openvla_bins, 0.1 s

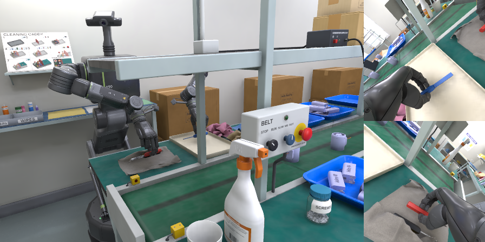R -134 135 1104, 5 96 27, 58 19 -79, 12, tips 15 33 124, 24 59 125, 6 60 125, -10 42 56, -22 42 51. L 83 67 1296, 6 97 26, -48 -20 85, 11, tips 15 -33 124, 23 -59 125, 6 -59 125, -10 -43 55, -22 -42 51. Base. Camera 461, -5 -96 -27

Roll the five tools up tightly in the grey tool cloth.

125 125 132 128 128 128 0 128 128 128 128 128 128 128 128 128 128 128 128 128 128 128 126 125 126 128 128 128 0 128 128 128 128 128 128 128 128 128 128 128 128 128 128 128 128 128 128
